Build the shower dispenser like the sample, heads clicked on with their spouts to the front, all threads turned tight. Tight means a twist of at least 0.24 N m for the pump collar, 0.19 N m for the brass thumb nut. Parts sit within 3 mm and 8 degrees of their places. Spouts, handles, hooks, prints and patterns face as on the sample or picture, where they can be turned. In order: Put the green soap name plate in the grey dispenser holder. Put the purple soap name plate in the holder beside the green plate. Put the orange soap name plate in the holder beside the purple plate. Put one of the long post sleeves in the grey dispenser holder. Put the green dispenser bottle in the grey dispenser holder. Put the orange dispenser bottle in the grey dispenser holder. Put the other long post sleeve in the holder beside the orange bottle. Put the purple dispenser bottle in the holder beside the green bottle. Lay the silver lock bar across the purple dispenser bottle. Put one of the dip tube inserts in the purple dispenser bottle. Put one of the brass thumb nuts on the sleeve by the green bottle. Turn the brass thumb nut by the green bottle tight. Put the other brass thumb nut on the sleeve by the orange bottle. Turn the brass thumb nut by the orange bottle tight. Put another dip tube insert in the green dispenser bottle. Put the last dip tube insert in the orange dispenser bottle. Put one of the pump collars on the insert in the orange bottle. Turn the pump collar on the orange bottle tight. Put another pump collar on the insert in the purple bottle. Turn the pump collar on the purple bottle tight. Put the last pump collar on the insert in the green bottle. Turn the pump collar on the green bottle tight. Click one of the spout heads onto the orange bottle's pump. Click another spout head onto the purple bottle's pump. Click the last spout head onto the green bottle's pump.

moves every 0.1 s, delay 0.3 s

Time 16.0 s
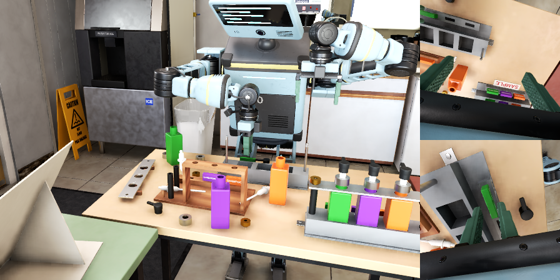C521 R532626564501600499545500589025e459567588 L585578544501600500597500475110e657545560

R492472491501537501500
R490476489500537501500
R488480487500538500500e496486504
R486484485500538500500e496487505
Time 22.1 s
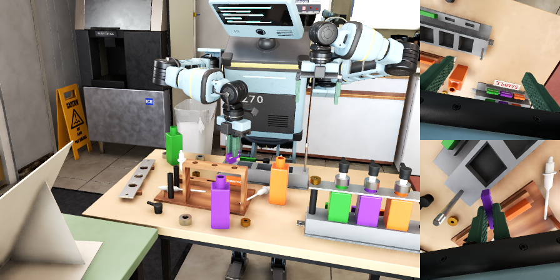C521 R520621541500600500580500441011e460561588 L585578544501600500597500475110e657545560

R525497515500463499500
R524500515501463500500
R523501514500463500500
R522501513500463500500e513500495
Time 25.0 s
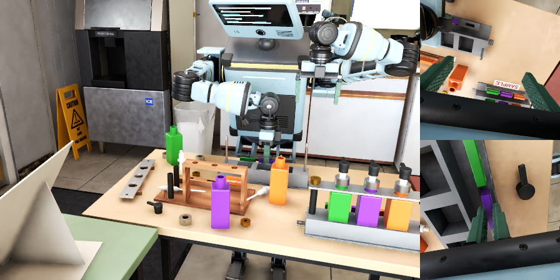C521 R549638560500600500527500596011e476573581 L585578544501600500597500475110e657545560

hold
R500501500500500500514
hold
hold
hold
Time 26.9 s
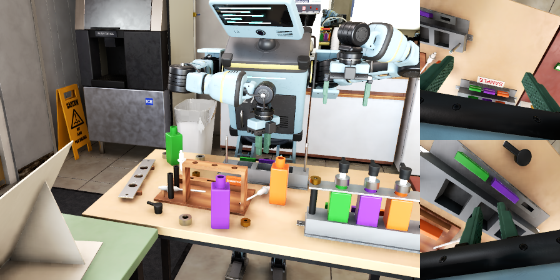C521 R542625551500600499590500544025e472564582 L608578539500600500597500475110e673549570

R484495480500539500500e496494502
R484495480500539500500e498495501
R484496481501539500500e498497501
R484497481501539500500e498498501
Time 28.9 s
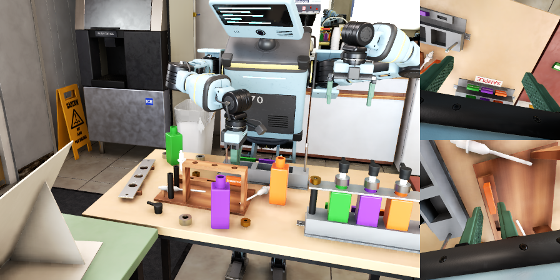C521 R518625522500600499469499405025e471564583 L609578538500600500597500475110e674549570

R500501500500500500512
R500504500
R500508500
R500514500501500500500
R500519500501499500500
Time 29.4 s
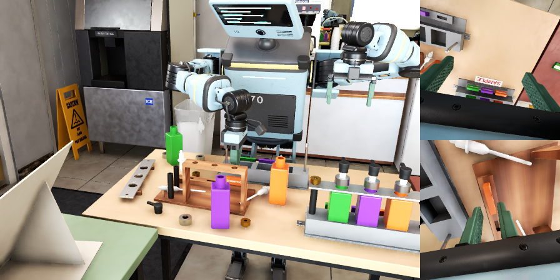C521 R518626522500600499468499405037e471564583 L609578538500600500597500475110e674549570

R500519500501499500500
R500515500
R501511501
R501507500
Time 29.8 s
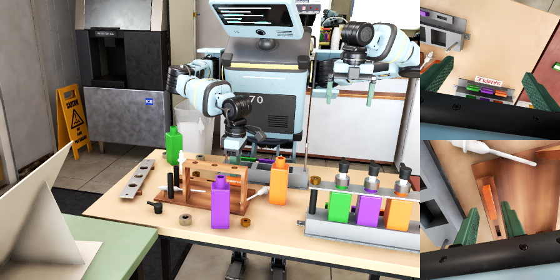C521 R518632522500600501469500405037e472569582 L609578538500600500597500475110e674549570

R500504500
hold
hold
hold
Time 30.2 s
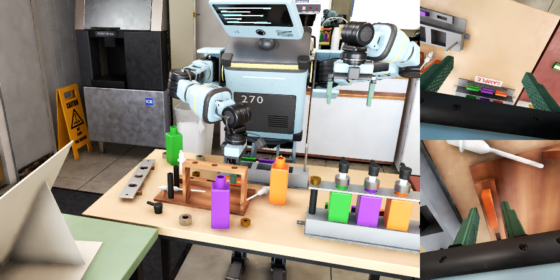C521 R518637522500600501469501405037e472571582 L609578538500600500597500475110e674549570

R500500500500500500463
hold
hold
hold
hold
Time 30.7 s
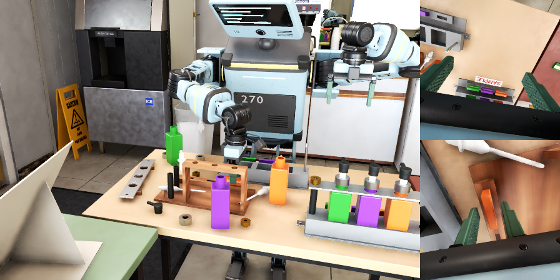C521 R518637522500600501469501405021e472571582 L609578538500600500597500475110e674549570

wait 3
R500495500
R501489500500499500500
R502483501500493499500
R504480503500485499500e498488501
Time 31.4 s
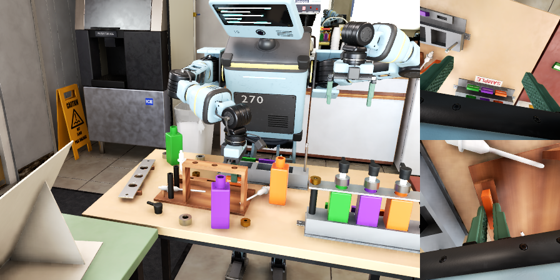C521 R518636522500600501469501405011e472570582 L609578538500600500597500475110e674549570

R508481506500476500500e501486500
R514484510500469500500
R519488513500465500500
R521490514500463500500
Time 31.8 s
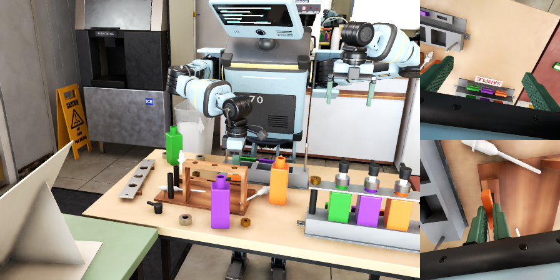C521 R520628524500600501490501400011e472566582 L609578538500600500597500475110e674549570

R522491515500463499500
R523492515500464499500e506494499
R524494516500463499500
R524494516500463500500
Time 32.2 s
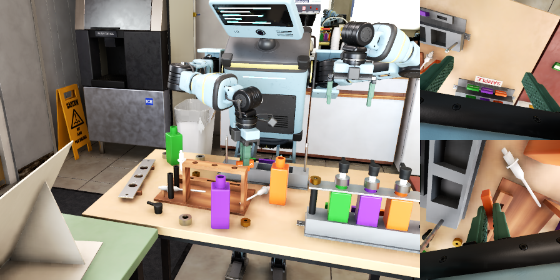C521 R529624530500600501543501410011e473564582 L609578538500600500597500475110e674549570

R524495517500463500500
R524494516499463499500e510498497
R525496516500463499500e511496498
R524496517500464500500
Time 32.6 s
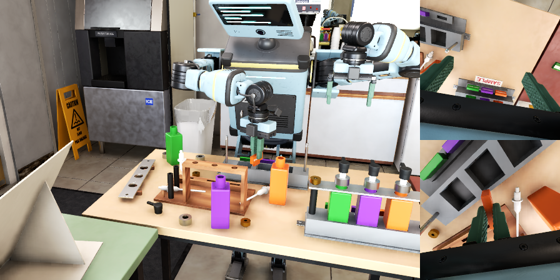C521 R539621537500600501584501446011e477563581 L609578538500600500597500475110e674549571

R524497516500464500500
R523500516500463499500
R522501515499463499500
R521502514499463500500e513500498
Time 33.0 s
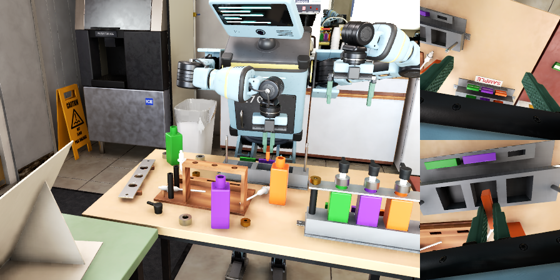C521 R550620544500600500600500498011e482562580 L609578538500600500597500475110e674549571

R520503514500463500500e514500498
R519506513500463500500e514503498
R517509511499464500500
R514513510499465500500
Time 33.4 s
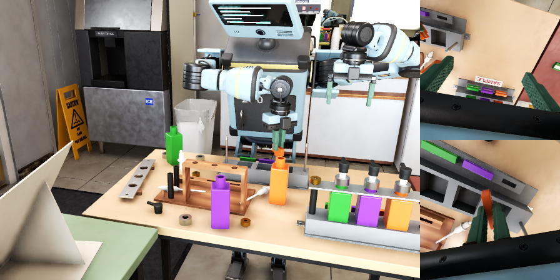C521 R559621550500600500586500551011e488563579 L609578538500600500597500475110e674549570

R511515508500469500500
R508515505500473500500
R504515503500479500500
R502514502500485500500
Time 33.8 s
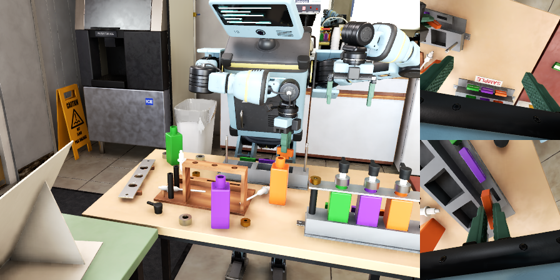C521 R565626554500600499550501587011e492567578 L609578538500600500597500475110e674549570

R501511501500491500500
R500508500500496500500
R500504500
hold
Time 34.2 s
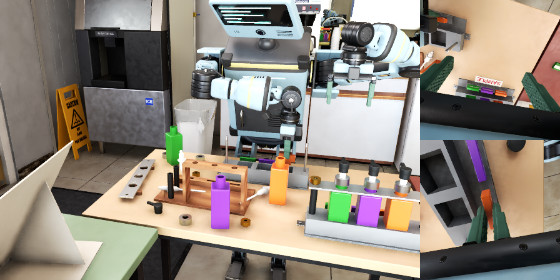C521 R567632555500600500527501596011e494570578 L609578538500600500597500475110e674549570

R500500500
hold
Re500496500
R500503500499500498500
R500505500
R500506500499500498500
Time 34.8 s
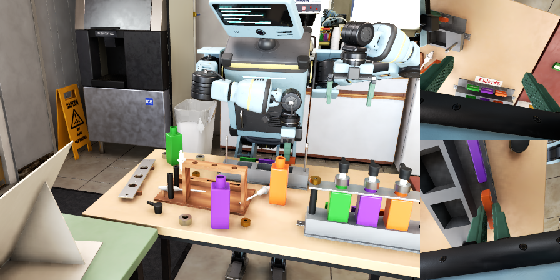C521 R567633555500600500526500596011e494570578 L609578538500600500597500475110e674549570

R500506500
R500507500
R500506500
R500506500
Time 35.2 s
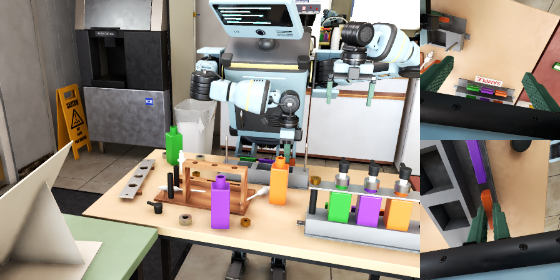C521 R567635555502600498526501596011e492572578 L609578538500600500597500475110e674549570

R500505500
hold
hold
R500502499500500500514
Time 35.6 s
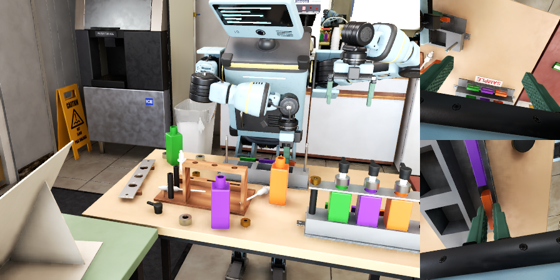C521 R566637555502600498526501596011e492573578 L609578538500600500597500475110e674549570

hold
R501501500
hold
hold
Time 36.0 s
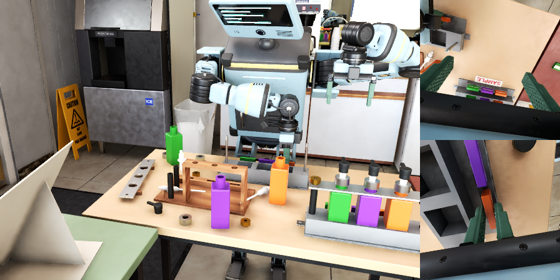C521 R566638555502600498526501596025e493573578 L609578538500600500597500475110e674549570

hold
R499495500
R498489500
R496483499
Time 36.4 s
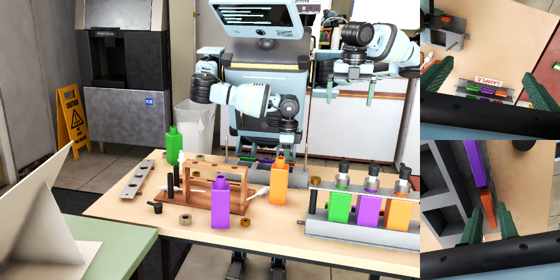C521 R567638555502600498526501596025e493573578 L609578538500600500597500475110e674549570

R492479497501501500500
R480479492501502500500
R467481489500503500500e474487503
R458483486500503501500e466488506
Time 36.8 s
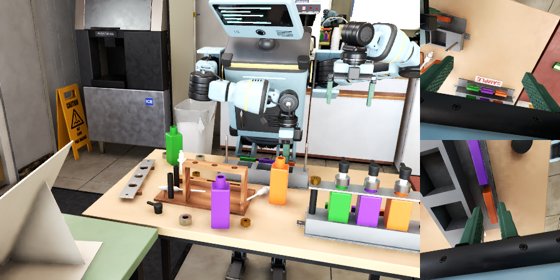C521 R565631554502600498527501596025e491570578 L609578538500600500597500475110e674549570

R454485484500503501500e465490508
R453487484501503500500e464493510
R452487483500503500500e466493511
R452489484500503501500e470495511
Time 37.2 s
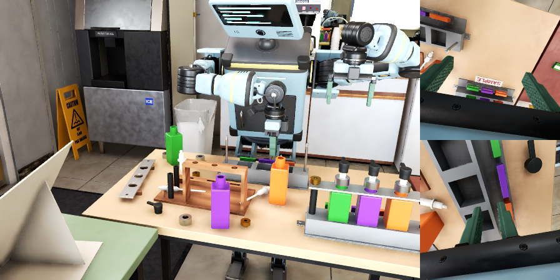C521 R548624549502600498531501595025e477565581 L609578538500600500597500475110e674549570

R452489483500503501500e472495512
R453490483500503501500e475494512
R452490483500503501500
R452491484501504501500
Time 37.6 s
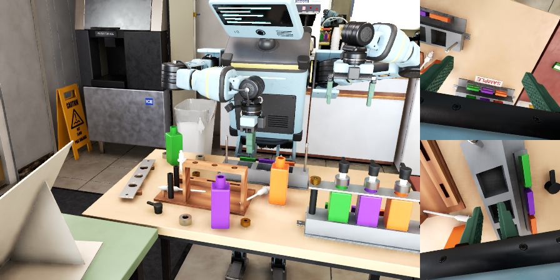C521 R528618542501600499535501594025e463563586 L609578538500600500597500475110e674549571

R452491483501504500500
R452492483500503500500
R451493484500503501500
R452494484500503501500e487496510
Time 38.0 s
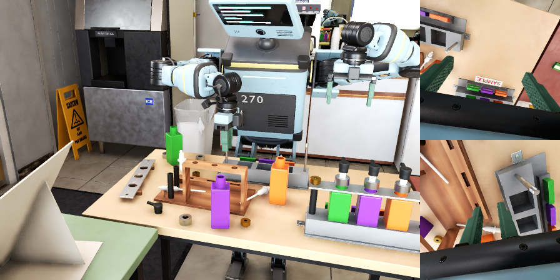C521 R507614535501600500540500592025e454562591 L609578538500600500597500475110e674549571

R453495483500503501500e491497507
R455498484500503501500e493499506
R460500486500503501500e496501503
R468505489500503501500e497503503
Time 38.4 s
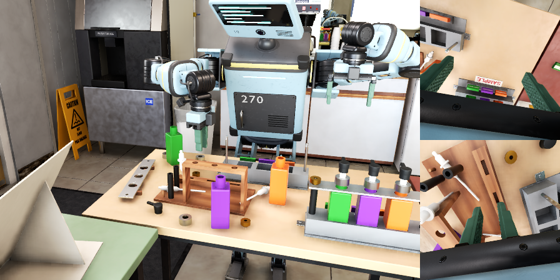C521 R486611528500600500544500590025e448561595 L609578538500600500597500475110e674549570

R477509492500502500500e498504502
R488509496
R496508498
R500505500500501501500
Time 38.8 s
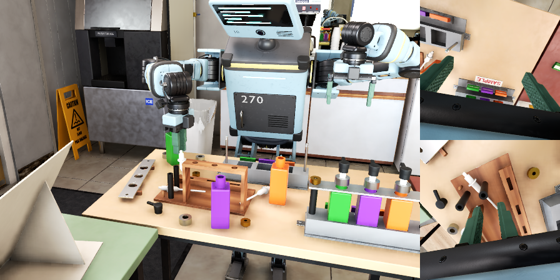C521 R472613523500600500548500588025e447562596 L609578538500600500597500475110e674549570

hold
R500500500
hold
R500500500500500500517
